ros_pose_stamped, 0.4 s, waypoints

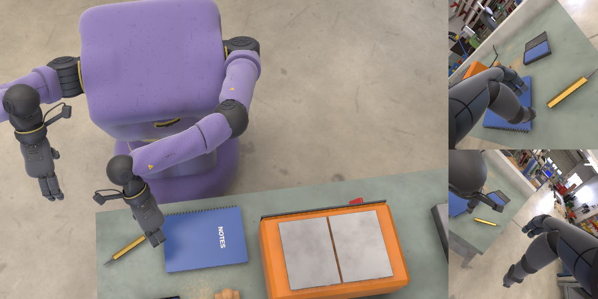R 516 -240 216, 0 0 -100, 100 0 0, 83, tips 17 -11 104, 26 92 107, 7 92 107. L 628 -50 70, -2 0 -100, -88 -47 2, 36, tips 17 -14 106, 26 -66 106, 7 -66 106. Camera 1004 91 1290, -42 5 -90, 13 99 0
right_pose: {position: {x: 0.5159, y: -0.2399, z: 0.2165}, orientation: {x: -0.707, y: -0.707, z: 0.000, w: 0.001}}
right_gripper: {position: 0.0826}
right_thumb: {thumb_x: 0.0167, thumb_y: -0.0108, thumb_z: 0.1042}
right_index: {index_x: 0.0263, index_y: 0.0918, index_z: 0.1066}
right_middle: {middle_x: 0.0072, middle_y: 0.0918, middle_z: 0.1066}
left_pose: {position: {x: 0.6282, y: -0.0499, z: 0.0704}, orientation: {x: 0.857, y: -0.516, z: -0.009, w: 0.003}}
left_gripper: {position: 0.0358}
left_thumb: {thumb_x: 0.0169, thumb_y: -0.0145, thumb_z: 0.1056}
left_index: {index_x: 0.0263, index_y: -0.0659, index_z: 0.1065}
left_middle: {middle_x: 0.0072, middle_y: -0.0659, middle_z: 0.1065}

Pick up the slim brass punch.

right_pose: {position: {x: 0.5120, y: -0.2527, z: 0.2170}, orientation: {x: -0.707, y: -0.707, z: 0.001, w: 0.000}}
left_pose: {position: {x: 0.6483, y: -0.0947, z: 0.0440}, orientation: {x: 0.861, y: -0.508, z: -0.004, w: 0.003}}
left_gripper: {position: 0.0360}
left_thumb: {thumb_x: 0.0169, thumb_y: -0.0142, thumb_z: 0.1057}
left_index: {index_x: 0.0263, index_y: -0.0659, index_z: 0.1058}
left_middle: {middle_x: 0.0072, middle_y: -0.0659, middle_z: 0.1058}
